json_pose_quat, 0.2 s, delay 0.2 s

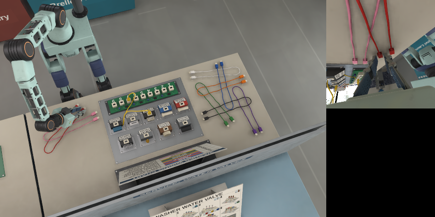R 443 -30 31, -40 51 -76, -79 -61 0, 24. Base. Camera 1128 153 1550, -33 15 -93, 34 94 3
{"arm": {"position": [0.443, -0.030, 0.031], "rotation": [0.151, -0.843, 0.412, 0.311], "gripper": 0.024}, "base": [0.000, 0.000, 0.000]}

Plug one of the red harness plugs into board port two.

{"arm": {"position": [0.443, -0.030, 0.025], "rotation": [0.151, -0.843, 0.412, 0.310]}}
